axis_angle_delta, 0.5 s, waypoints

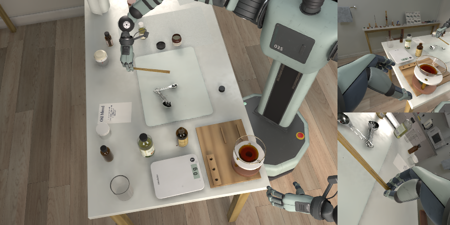R 413 -580 55, 4 -1 -100, 84 55 3, 5, tips 13 29 105, 20 46 106, 6 46 106, -8 36 47. L 556 233 198, -47 -56 -68, -76 65 0, 72, tips 13 3 105, 18 -82 105, 3 -82 106, -10 -82 102. Base. Camera 977 201 1196, -36 -37 -86, -63 78 -7

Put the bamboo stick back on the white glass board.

right position: -0.7 -1.7 -3.6; rotation: 0.26 0.73 -0.63 2.4; gripper: 0.0; thumb: 0.1 1.5 -0.5; index: -0.1 -0.7 -0.3; middle: -0.1 -0.7 -0.4; ring: 0.0 0.0 0.0
left position: 0.0 0.0 0.0; rotation: -0.16 0.11 0.98 0.7; gripper: 7.3; thumb: 0.0 0.1 -0.1; index: 0.0 0.0 0.0; middle: 0.0 0.0 0.0; ring: 0.0 0.0 0.0
base: 0.0 0.0 0.0
